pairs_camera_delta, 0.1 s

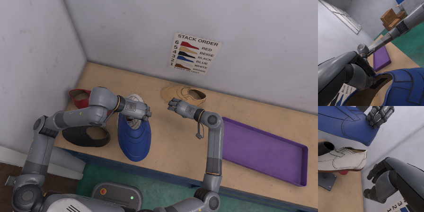R 76 17 1043, -42 -7 90, -77 -50 -40, 26, tips 17 26 124, 25 68 124, 6 68 124, -15 69 121. L -73 52 885, 19 30 93, -97 -6 22, 0, tips 17 -41 123, 24 -56 124, 6 -55 124, -13 -49 120. Camera 1221, 9 -39 -92

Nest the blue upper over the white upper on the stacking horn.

R: position x=+0 y=+0 z=+0 thumb thumb_x=+0 thumb_y=+0 thumb_z=+0 index index_x=+0 index_y=+0 index_z=+0 middle middle_x=+0 middle_y=+0 middle_z=+0 ring ring_x=+0 ring_y=+0 ring_z=+0 | L: position x=-16 y=-8 z=+6 rotation rx=+5.2 ry=+4.0 rz=+6.7 thumb thumb_x=+5 thumb_y=-32 thumb_z=-16 index index_x=-1 index_y=+17 index_z=-8 middle middle_x=+0 middle_y=+11 middle_z=-6 ring ring_x=+0 ring_y=+3 ring_z=-1
